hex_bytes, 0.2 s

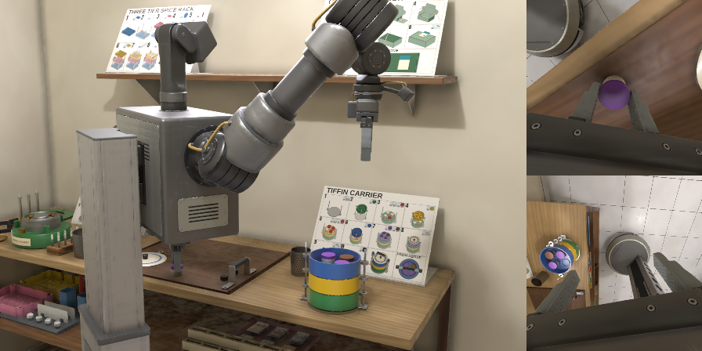R 236 200 1327, 0 100 0, -20 0 -98, 110. L -291 672 1884, 0 100 0, -26 0 97, 42. Camera 715, 0 19 98, 100 0 0

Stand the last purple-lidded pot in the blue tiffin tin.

8008008008008008000008027FD7F5800800800B52
